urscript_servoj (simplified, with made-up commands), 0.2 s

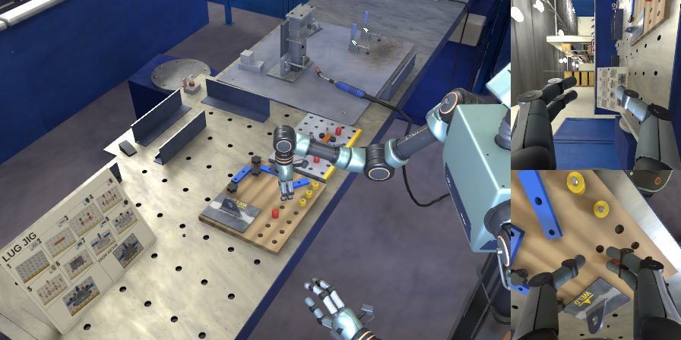R joints 30 14 80 12 -111 -107, 558 -331 77, 0 0 -100, -25 97 0, 30, tips 0 -24 145, 12 23 146, -12 23 146. L joints -15 42 117 125 -32 -85, 501 200 256, 65 -76 2, 5 2 -100, 55, tips 0 37 145, 12 -35 146, -12 -35 146. Torso joints 927. Base. Camera 589 884 1283, 4 -74 -67, -100 -3 -3
right: servoj([0.5212, 0.2361, 1.4046, 0.2178, -1.9322, -1.8701])
right: rq_move(195)
right: set_thumb([0.000, -0.024, 0.145])
right: set_index([0.012, 0.023, 0.146])
right: set_middle([-0.012, 0.023, 0.146])
left: servoj([-0.2621, 0.7391, 2.0339, 2.1746, -0.5533, -1.4834])
left: rq_move(144)
left: set_thumb([0.000, 0.037, 0.145])
left: set_index([0.012, -0.035, 0.146])
left: set_middle([-0.012, -0.035, 0.146])
set_torso([0.927])
set_base([0.000, 0.000, 0.0000])

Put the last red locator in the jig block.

right: servoj([0.5847, 0.1188, 1.3084, 0.1033, -1.8937, -1.8618])
right: rq_move(196)
right: set_index([0.012, 0.022, 0.146])
right: set_middle([-0.012, 0.022, 0.146])
left: servoj([-0.2629, 0.7406, 2.0368, 2.1699, -0.5520, -1.4793])
left: rq_move(143)
left: set_index([0.012, -0.036, 0.146])
left: set_middle([-0.012, -0.036, 0.146])
set_base([0.000, 0.000, 0.0004])
